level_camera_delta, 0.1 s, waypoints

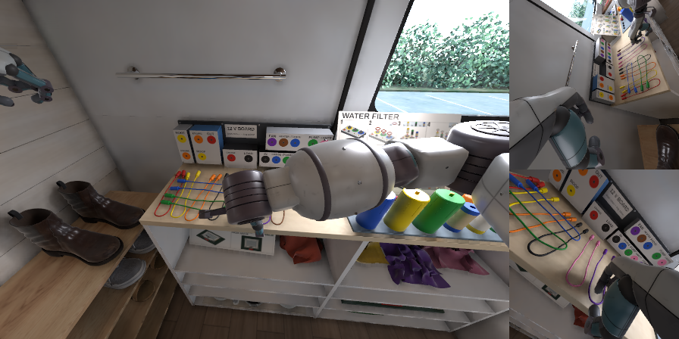R 23 444 336, 21 98 -2, 10 0 99, 14, tips 24 34 133, 26 82 135, 9 54 92. L -555 107 430, -25 86 44, -86 1 -51, 16, tips 24 -33 133, 26 -84 135, 9 -54 93. Base. Head 0 35. Camera 453, 0 58 81, 100 0 0

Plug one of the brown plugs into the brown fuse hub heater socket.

R500470500500500500501t500499500i500499500m500500501 L500500500499499499499t500500500i500500500m500500499 B500500500 E502501
